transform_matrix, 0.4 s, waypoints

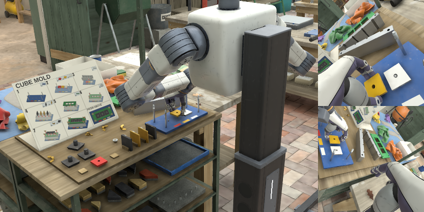R 396 -377 204, 0 0 -100, 74 67 0, 96, tips 15 -11 123, 23 106 124, 6 106 125, -10 40 66, -21 39 59. L 411 -88 57, 0 0 -100, -100 -3 0, 44, tips 15 -15 124, 24 -74 125, 6 -74 125, -10 -43 56, -22 -42 51. Base. Camera -837 1092 861, 69 -59 -41, -67 -75 -4
right matrix: -0.672 0.740 -0.003 0.396 0.740 0.672 0.001 -0.377 0.002 -0.001 -1.000 0.204; gripper: 0.096; thumb: 0.015 -0.011 0.123; index: 0.023 0.106 0.124; middle: 0.006 0.106 0.125; ring: -0.010 0.040 0.066; little: -0.021 0.039 0.059
left matrix: 0.034 -0.999 0.005 0.411 -0.999 -0.034 -0.005 -0.088 0.005 -0.005 -1.000 0.057; gripper: 0.044; thumb: 0.015 -0.015 0.124; index: 0.024 -0.074 0.125; middle: 0.006 -0.074 0.125; ring: -0.010 -0.043 0.056; little: -0.022 -0.042 0.051
base: 0.000 0.000 0.000

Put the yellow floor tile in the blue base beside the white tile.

right thumb: 0.015 -0.012 0.123; middle: 0.006 0.105 0.125
left matrix: 0.042 -0.999 0.008 0.411 -0.999 -0.042 0.015 -0.089 -0.014 -0.009 -1.000 0.054; gripper: 0.029; thumb: 0.014 -0.024 0.123; index: 0.024 -0.070 0.125; middle: 0.007 -0.070 0.124; ring: -0.010 -0.042 0.056; little: -0.021 -0.041 0.051
